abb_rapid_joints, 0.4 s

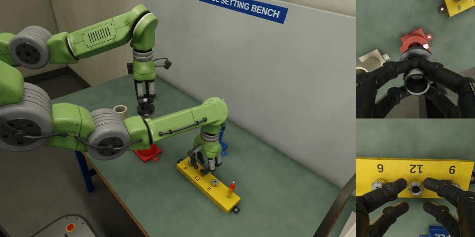R joints 20 17 27 50 142 115 32, 556 -368 68, 0 0 -100, 0 100 0, 20, tips 18 -18 147, 18 18 147, -18 18 147, -18 -18 147. L joints -38 17 67 26 124 142 -136, 491 -125 266, 0 0 -100, -49 -87 0, 5, tips 22 9 144, 18 -12 145, -18 -9 144, -18 13 145. Torso joints 806. Base. Camera 89 -655 712, 58 53 -62, 70 -71 5
T_ROB_R: MoveAbsJ [19.8,17.3,27.1,49.7,142.2,114.8,32.1], vmax, fine, tool0;
T_ROB_R: g_MoveTo 19.9;
T_ROB_R: Set_thumb [18.4,-18.1,146.6];
T_ROB_R: Set_index [18.4,17.8,146.7];
T_ROB_R: Set_middle [-18.4,17.8,146.7];
T_ROB_R: Set_ring [-18.4,-17.8,146.7];
T_ROB_L: MoveAbsJ [-38.4,16.8,67.1,26.1,124.2,142.1,-136.4], vmax, fine, tool0;
T_ROB_L: g_MoveTo 5.1;
T_ROB_L: Set_thumb [21.8,9.0,144.0];
T_ROB_L: Set_index [18.4,-12.1,145.0];
T_ROB_L: Set_middle [-18.4,-9.3,144.2];
T_ROB_L: Set_ring [-18.4,12.9,145.3];
Set_torso [805.8];
Set_base [0.0,0.0,0.0];

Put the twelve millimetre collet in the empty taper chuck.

T_ROB_R: MoveAbsJ [19.5,19.6,22.8,47.6,144.7,109.0,35.4], vmax, fine, tool0;
T_ROB_R: g_MoveTo 19.4;
T_ROB_R: Set_thumb [18.4,-16.7,146.5];
T_ROB_R: Set_index [18.4,16.6,146.8];
T_ROB_R: Set_middle [-18.4,16.6,146.8];
T_ROB_R: Set_ring [-18.4,-16.6,146.8];
T_ROB_L: MoveAbsJ [-38.3,16.5,60.6,29.0,127.8,137.0,-132.8], vmax, fine, tool0;
T_ROB_L: g_MoveTo 0.0;
T_ROB_L: Set_thumb [18.8,-2.1,138.1];
T_ROB_L: Set_index [18.4,10.4,133.0];
T_ROB_L: Set_middle [-18.4,10.3,133.2];
T_ROB_L: Set_ring [-18.4,-10.6,133.3];
